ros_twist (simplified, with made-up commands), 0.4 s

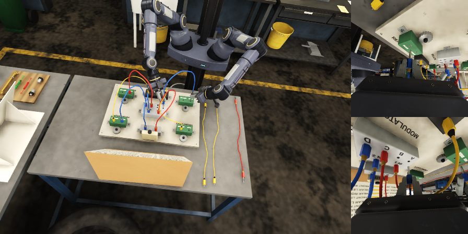R 649 -90 110, 44 56 -70, -78 62 0, 14. L 537 69 104, -27 -65 -71, 92 -38 0, 14. Base. Camera 1427 122 1108, -57 -9 -82, -30 95 10

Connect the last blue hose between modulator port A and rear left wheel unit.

right_twist: {linear: {x: -0.003, y: 0.002, z: -0.025}, angular: {x: 0.00, y: 0.00, z: 0.00}}
right_gripper: {position: 0.000}
left_twist: {linear: {x: -0.003, y: 0.002, z: -0.022}, angular: {x: 0.00, y: 0.00, z: 0.00}}
left_gripper: {position: 0.000}
cmd_vel: {linear: {x: 0.000, y: 0.000}, angular: {z: 0.000}}
